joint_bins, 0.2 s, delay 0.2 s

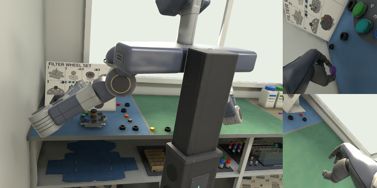R joints 83 49 -37 115 58 -108 -5, 373 -419 217, 0 0 -100, 100 0 0, 25, tips 15 19 124, 15 75 125, 6 44 74, -10 40 66, -21 39 59. L joints 66 56 -93 102 9 -79 25, 515 359 69, 3 57 -82, -100 4 -1, 10, tips 15 -28 124, 16 -62 126, 6 -44 67, -10 -40 59, -21 -40 54. Torso joints 612. Base. Camera -666 556 613, 82 -48 -32, -47 -88 11

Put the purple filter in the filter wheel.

128 128 128 128 128 128 128 66 128 128 128 128 128 128 128 128 128 128 128 128 128 128 128 127 130 115 152 130 133 119 0 128 128 128 128 128 128 128 127 126 127 127 128 128 127 127 128 128 128 128
